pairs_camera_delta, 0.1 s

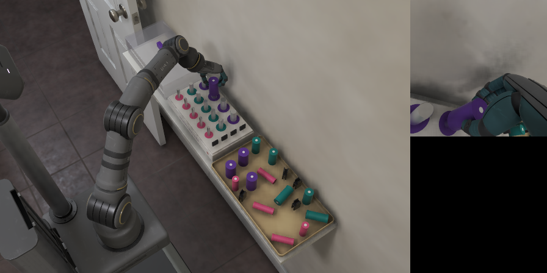R 29 -181 1589, 7 56 83, 100 -8 -2, 27, tips 13 18 104, 18 58 105, 3 58 105. Base. Camera 1347, -4 -55 -83

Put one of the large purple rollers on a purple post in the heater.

position x=+0 y=+5 z=+7 grip=-15 thumb thumb_x=+1 thumb_y=+12 thumb_z=-2 index index_x=+0 index_y=-9 index_z=-2 middle middle_x=+0 middle_y=-4 middle_z=-1 | base forward=+0 left=+0 turn_left=+0.0
